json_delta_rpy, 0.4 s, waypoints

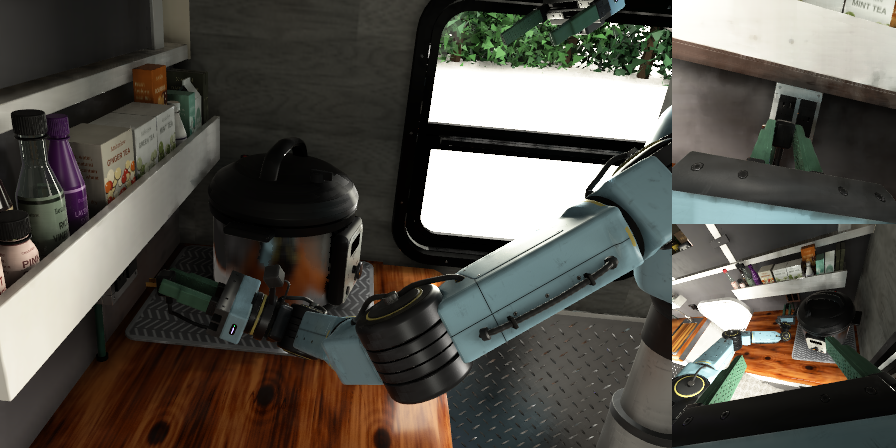R 307 82 514, 29 79 -54, 90 -42 -11, 110. L 515 580 146, 66 68 31, 72 -70 0, 25. Camera -148 897 563, 66 -64 -40, -67 -74 8

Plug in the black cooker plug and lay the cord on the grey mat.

{"right": {"position": {"x": 0.0, "y": -0.2, "z": 0.0}}, "left": {"position": {"x": 9.4, "y": 8.7, "z": 0.7}, "rotation": {"roll": 0.7, "pitch": -1.0, "yaw": -0.1}, "grip": 0.00}}
